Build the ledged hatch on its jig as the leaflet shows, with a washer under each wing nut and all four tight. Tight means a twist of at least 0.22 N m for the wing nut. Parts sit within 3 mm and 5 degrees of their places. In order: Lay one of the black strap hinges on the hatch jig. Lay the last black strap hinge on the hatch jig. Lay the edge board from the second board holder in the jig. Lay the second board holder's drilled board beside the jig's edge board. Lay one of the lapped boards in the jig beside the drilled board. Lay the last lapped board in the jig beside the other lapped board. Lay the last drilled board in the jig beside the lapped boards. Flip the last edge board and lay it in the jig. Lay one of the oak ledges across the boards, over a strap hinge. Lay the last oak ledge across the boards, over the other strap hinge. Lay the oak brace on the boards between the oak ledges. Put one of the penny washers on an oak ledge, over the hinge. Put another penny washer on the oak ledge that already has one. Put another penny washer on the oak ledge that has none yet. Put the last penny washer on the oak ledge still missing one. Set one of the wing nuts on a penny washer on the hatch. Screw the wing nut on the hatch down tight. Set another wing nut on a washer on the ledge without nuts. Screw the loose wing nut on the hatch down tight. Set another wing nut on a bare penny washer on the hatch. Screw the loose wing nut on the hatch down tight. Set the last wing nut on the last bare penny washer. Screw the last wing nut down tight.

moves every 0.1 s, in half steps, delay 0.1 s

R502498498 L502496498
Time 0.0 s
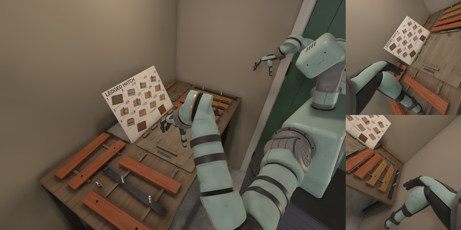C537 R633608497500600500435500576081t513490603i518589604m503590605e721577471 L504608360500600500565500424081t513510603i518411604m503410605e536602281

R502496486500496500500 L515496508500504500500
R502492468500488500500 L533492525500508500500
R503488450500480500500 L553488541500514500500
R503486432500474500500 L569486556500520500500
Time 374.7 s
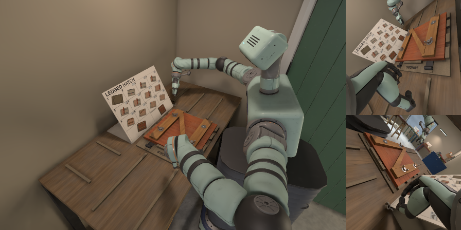C537 R508657509500600500475500403000t515533589i516547591m505537555e584610532 L502648367500600500538500407027t513488591i513433591m506463562e542585282

hold
Rm500500502
Rm500500502
hold
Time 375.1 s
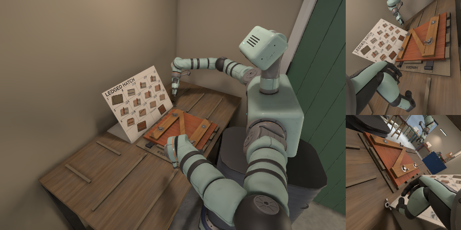C537 R508657509500600500475500403000t515531590i516549592m505536559e584610532 L502648367500600500538500407027t513488591i513433591m506463562e542585282

Rm500500502
hold
Rm500501502
Rt500498500i499502500m500501501
R502494500500508500500t500492500i499507500
R502492502500518500500t499488501i498511500
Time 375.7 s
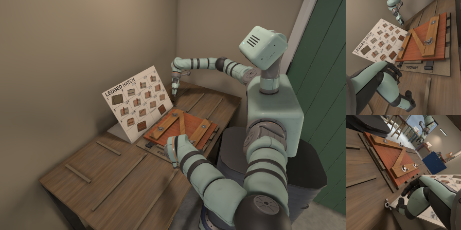C537 R508657509500600500474500403001t515530590i515550592m505537563e584610532 L502648367500600500538500407027t513488591i513433591m506463562e542585282

R500488502500526500500t499490501i499509500
R500486502500532500500t499495500
R499486504500534502500
R499486504500536502500
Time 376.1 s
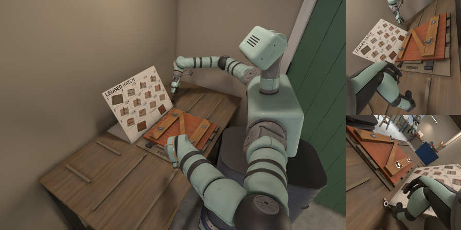C537 R508655510500600500454500411016t514519591i514559592m505537563e588609533 L502648367500600500538500407027t513488591i513433591m506463562e542585282

R499486504500536500500
R499486504500536500500
R499486504500536502500
R501484504500536502500
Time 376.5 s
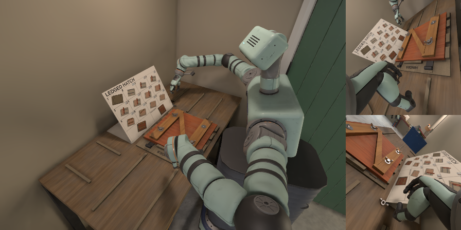C537 R507652511500600500431500428016t513519591i514560592m505537563e593605535 L502648367500600500538500407027t513488591i513433591m506463562e542585282

R501484504500536500500
R500486502500536500500
R500486502500536500500
R499486504500536500500
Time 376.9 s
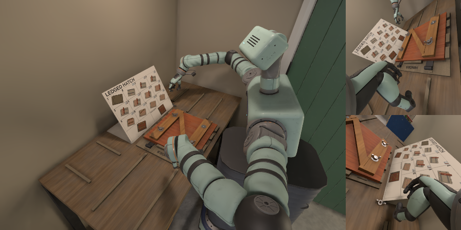C537 R507650512500600500413500450016t513519591i514560592m505537563e598601536 L502648367500600500538500407027t513488591i513433591m506463562e542585282

R499486504500536502500
R499484504500536502500
R499486504500536500500
R499486504500536500500
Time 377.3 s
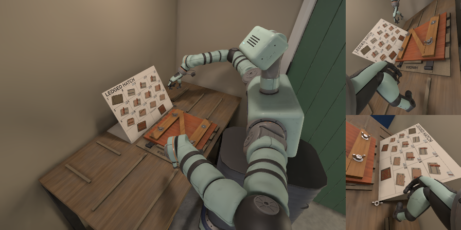C537 R506647513499600500404499472016t513519591i514560592m505537563e600597536 L502648367500600500538500407027t513488591i513433591m506463562e542585282

R499486504500536500500
R499484504500538500500
R499484504500538500500
R499486504500536500500
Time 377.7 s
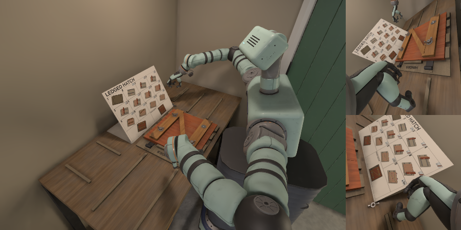C537 R506644514500600500400500505016t513519591i514560592m505537563e600595536 L502648367500600500538500407027t513488591i513433591m506463562e542585282

R500486502500536500500
R500486502500536500500
R499486504500536500500
R497484504500536500500
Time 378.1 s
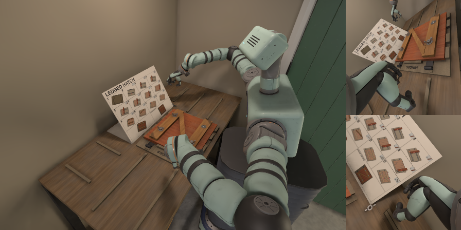C537 R505642515500600500405500532016t513519591i514560592m505537563e598594535 L502648367500600500538500407027t513488591i513433591m506463562e542585282

R499486504502536500500e474492495
R499488504502536500500
R500504502500526500500
R502526500500514500500
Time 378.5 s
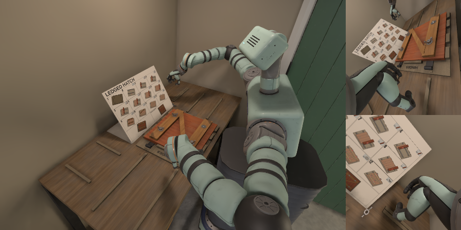C537 R504640516500600500416500554016t513519591i514560592m505537563e593593534 L502648367500600500538500407027t513488591i513433591m506463562e542585282

R502524500
R502508500500502500500
hold
hold
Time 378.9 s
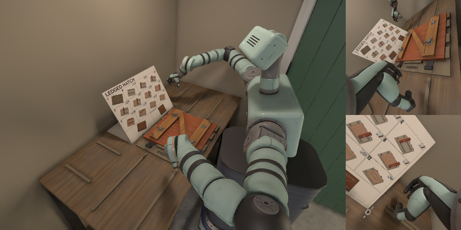C537 R504644516500600500420500560016t513519591i514560592m505537563e592594534 L502648367500600500538500407027t513488591i513433591m506463562e542585282

hold
B494502500
B480506500
B466510501
B456513501
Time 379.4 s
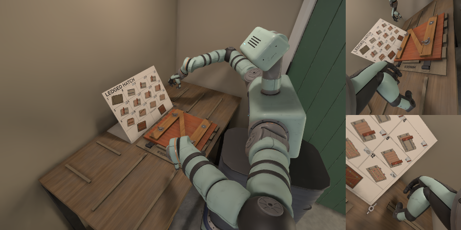C537 R508646514501600500420501560016t513519591i514560592m505537563e595594532 L505649365501600500538499407027t513488591i513433591m506463562e546585280

B451514501
B452514501
B460512501
B471508501
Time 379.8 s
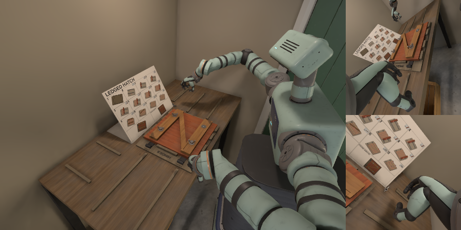C537 R528643500500600500420499559016t513519591i514560592m505537563e613594520 L526648350500600500538500408027t513488591i513433591m506463562e564585268

B486504500
hold
hold
hold
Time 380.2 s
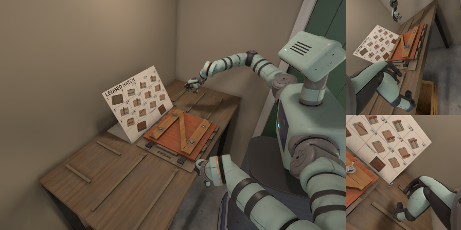C537 R531644497500600500419500559016t513519591i514560592m505537563e618595515 L529648348500600500538500408027t513488591i513433591m506463562e570586263

hold
hold
hold
hold
